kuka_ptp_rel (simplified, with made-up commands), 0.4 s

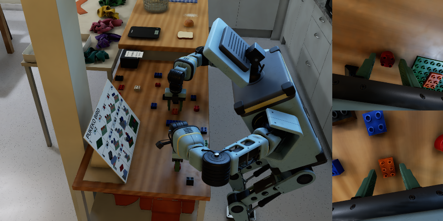R joints 111 43 -80 112 82 -95 158, 480 -186 27, 0 -1 -100, -100 0 0, 52. L joints 138 50 -113 121 92 -75 69, 442 223 27, 0 0 -100, 0 -100 0, 52. Torso joints 329. Base. Camera 422 1263 1164, 6 -78 -62, -100 -8 1

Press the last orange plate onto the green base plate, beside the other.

R: PTP_REL {A1 -0.89, A2 -0.04, A3 -0.38, A4 -0.28, A5 -0.97, A6 0.72, A7 -0.25}
L: PTP_REL {A1 -0.87, A2 -0.22, A3 -0.29, A4 -0.30, A5 -0.87, A6 0.59, A7 0.11}
